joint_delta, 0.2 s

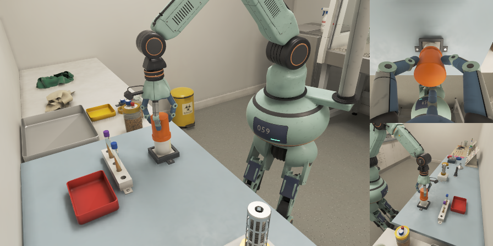R joints 24 27 96 4 50 114, 465 -203 133, 0 1 -100, -76 -65 0, 51, tips 0 -36 146, 29 13 145, -27 20 146. Torso joints 290. Base. Camera 1002 418 554, -64 -61 -47, -66 75 -5

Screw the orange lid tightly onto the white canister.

R500500500500499505501t500498500i502501500m498501500 B500500500
